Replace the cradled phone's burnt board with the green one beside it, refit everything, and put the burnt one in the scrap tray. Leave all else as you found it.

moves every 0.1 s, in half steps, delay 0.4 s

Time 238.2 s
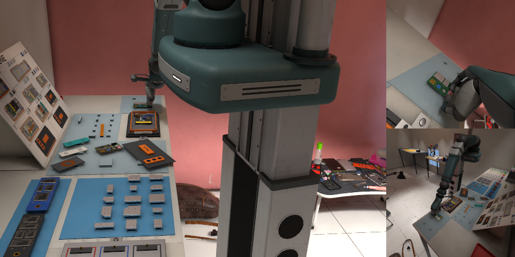C522 R462632621490599505486494599004t518533607i519559608m506544563e489512538

Rt500496500i500503500
Ri500503500
hold
R500498500t500500501
R500484500t500501500
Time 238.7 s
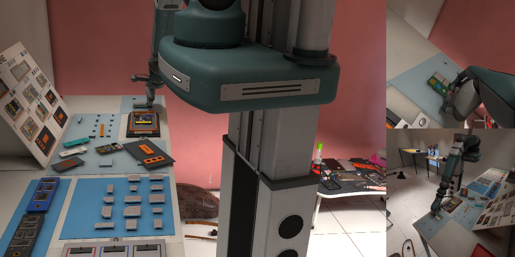C522 R462632621490599505486494599006t518532606i518560608m506544563e489512538

R502472504498500501500i500502500m500500501
R507470521491506500500i500501500m500499505
R512478539483512502500m500499507
R513488541481512503500m500499507
R509496529485510501500m500500506
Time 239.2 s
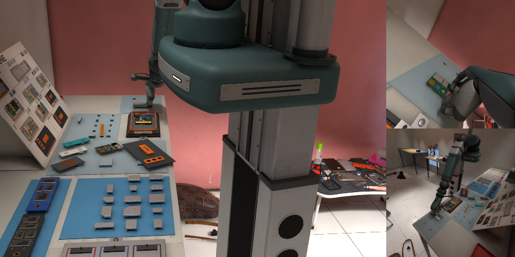C522 R462629621490599504486494599009t518530607i518563608m506544563e489509538

R506498515
Ri499500500
hold
Rm500500501
hold
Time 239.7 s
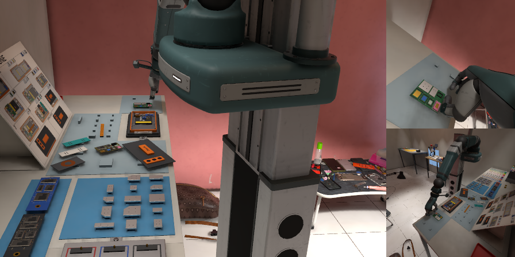C522 R464626629489599492494507600008t518530607i518564608m506543573e491515539

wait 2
R492506497t500502499i501498499
R486514494500498500500t500507497i501493497m500500498
R482524491500496500500t500503499i501497499m500501500
R483526493500496500500t501508497i501493497m500500498
R488520495t500499501i500500501m500500501
R496514497t500504499i500495499m500500498
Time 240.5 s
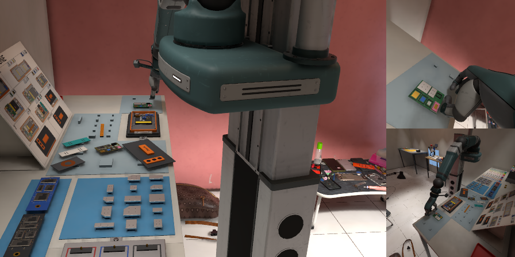C522 R464627628489599493494507600007t518531606i518563607m506543574e490516538

Rt499496502i499504502m500500501
R500502500
Ri499504502
Rt500497502
hold
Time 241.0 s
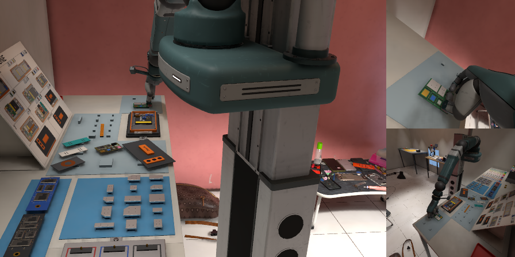C522 R461632627489599492492507599000t518537604i519556606m507543572e489521538

hold
R500504500
Rt500501500
hold
hold
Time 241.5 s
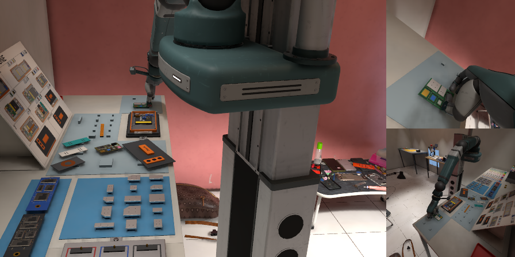C522 R461632627489599492492507599004t518533607i518561608m507543574e489521538

hold
Rt499501500i500498500
Rt500504500i501495500
hold
Rt500498500i501495500
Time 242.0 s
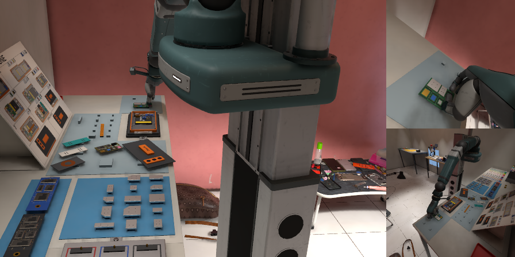C522 R461632627489599492492507599003t518534606i518561608m507543574e489521538

R500500500i500495500
Rt500501499i500498499
Rt500504498i500498498m500500498
Rm500500497
Rt501505498i501496498m500500497
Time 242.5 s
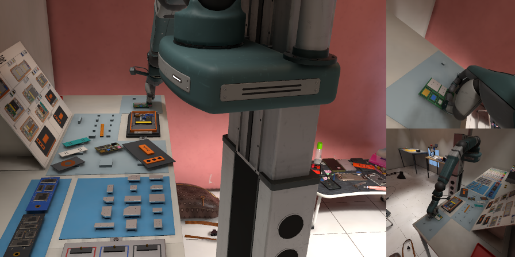C522 R461632627489599492492507599000t518534607i519555608m507543574e489521538

Rm500500497
Rt501506498i501495497m500500497
Ri501494497m500500497
R500496500t501507497m500500497
R500490500i501493496m500500497
